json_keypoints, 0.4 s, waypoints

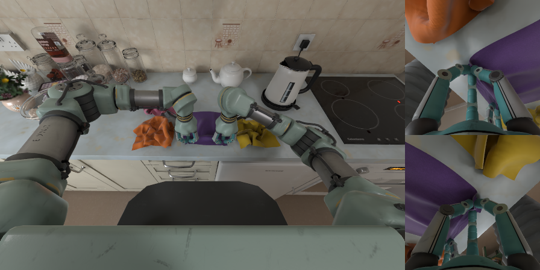R 464 -95 925, 0 0 -100, -100 2 0, 8, tips 0 -6 147, 9 6 147, -17 9 146. L 468 65 925, 0 0 -100, 100 -2 0, 1, tips 0 3 147, 7 -8 146, -10 -7 145. Base. Head 0 55. Camera 97 0 1490, 57 0 -82, 0 -100 0
{"right": {"points": [463.1, -95.3, 1045.5, 477.6, -95.6, 925.5, 449.5, -94.9, 925.4], "thumb": [0.0, -6.4, 147.0], "index": [8.9, 6.0, 146.8], "middle": [-16.6, 9.5, 146.3]}, "left": {"points": [467.3, 64.8, 1045.0, 478.3, 64.6, 925.0, 456.9, 65.0, 925.0], "thumb": [0.0, 3.4, 146.5], "index": [7.4, -7.6, 146.2], "middle": [-10.1, -6.6, 144.6]}, "base": [0.0, 0.0, 0.000], "head": [0.000, 0.961]}

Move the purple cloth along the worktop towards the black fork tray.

{"right": {"points": [463.3, -95.3, 1047.3, 493.4, -95.9, 927.3, 433.7, -94.5, 927.2], "thumb": [0.0, 27.4, 120.7], "index": [-28.5, -16.6, 108.6], "middle": [21.5, -11.9, 115.1]}, "left": {"points": [467.5, 65.5, 1048.1, 499.5, 64.9, 928.1, 435.2, 66.1, 928.1], "thumb": [0.0, -29.5, 119.5], "index": [-28.9, 16.4, 109.8], "middle": [24.2, 14.3, 112.4]}, "base": [0.0, 0.2, 0.000], "head": [0.002, 0.959]}
